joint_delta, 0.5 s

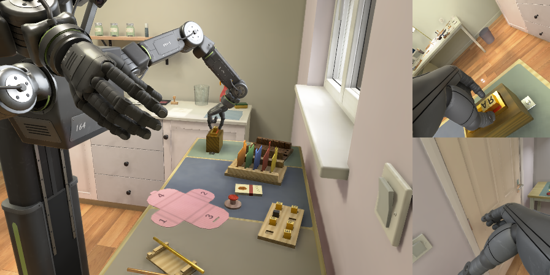R joints 17 106 6 134 60 -65 136, 481 -339 425, 73 37 -57, 47 -88 2, 81, tips 13 -10 103, 18 89 104, 3 90 105, -11 90 102, -24 88 86. L joints -42 121 -17 79 -49 78 -14, 276 593 97, 0 0 -100, 99 14 0, 15, tips 13 -20 104, 13 -59 106, 5 -36 59, -8 -35 53, -18 -32 48. Torso joints 782. Base. Camera 653 -664 513, -30 89 -34, 95 32 1

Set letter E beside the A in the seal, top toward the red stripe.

R500500501500501500500500 L631573406608565436657501t500500500m499499502r500500501l500500502 B500500500
